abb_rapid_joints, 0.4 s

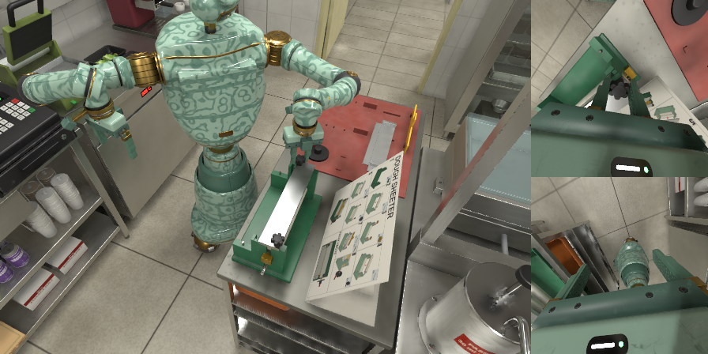R joints 121 77 -86 121 -126 142 -137, 358 -359 1140, 0 0 -100, -77 -64 0, 110. L joints 91 32 -69 95 140 -139 -73, 500 158 1060, -1 0 -100, 14 99 0, 32. Torso joints 321. Base. Camera 1132 -193 1780, -62 23 -75, 34 94 1
T_ROB_R: MoveAbsJ [121.5,76.7,-86.4,121.2,-125.9,141.5,-137.1], vmax, fine, tool0;
T_ROB_R: g_MoveTo 110.0;
T_ROB_L: MoveAbsJ [91.4,32.3,-68.9,95.1,140.1,-139.2,-73.0], vmax, fine, tool0;
T_ROB_L: g_MoveTo 31.6;
Set_torso [321.1];
Set_base [0.0,0.0,0.0];

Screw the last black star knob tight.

T_ROB_R: MoveAbsJ [121.3,76.5,-86.5,121.0,-125.9,141.3,-137.0], vmax, fine, tool0;
T_ROB_L: MoveAbsJ [90.3,32.0,-67.4,94.7,139.4,-140.3,-123.0], vmax, fine, tool0;
T_ROB_L: g_MoveTo 0.0;
Set_base [0.0,-0.1,0.0];
